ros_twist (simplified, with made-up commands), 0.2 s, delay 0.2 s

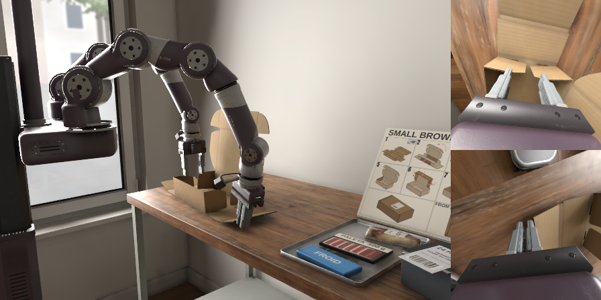R 429 -342 27, -1 28 -96, 0 96 28, 9. L 480 95 89, 1 0 -100, 100 -1 1, 57. Base. Camera -127 -1233 411, 49 86 -16, 87 -50 -3

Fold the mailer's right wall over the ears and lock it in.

right_twist: {linear: {x: -0.003, y: 0.113, z: 0.151}, angular: {x: 0.05, y: -0.03, z: 0.00}}
right_gripper: {position: 0.051}
left_twist: {linear: {x: 0.000, y: 0.002, z: -0.001}, angular: {x: 0.00, y: 0.00, z: 0.00}}
left_gripper: {position: 0.058}
cmd_vel: {linear: {x: 0.000, y: 0.000}, angular: {z: 0.00}}
